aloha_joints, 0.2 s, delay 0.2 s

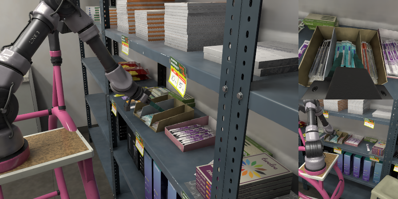R joints -122 43 -27 117 10 -26 28, 150 583 1006, 8 76 -65, 99 -11 0, 35. Camera 1140 -61 1493, -81 48 -35, 51 86 -1
[-2.121, 0.745, -0.464, 2.035, 0.175, -0.460, 0.489, 0.44]

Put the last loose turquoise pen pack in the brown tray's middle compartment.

[-2.276, 0.578, -0.563, 2.247, 0.229, -0.486, 0.458, 0.90]
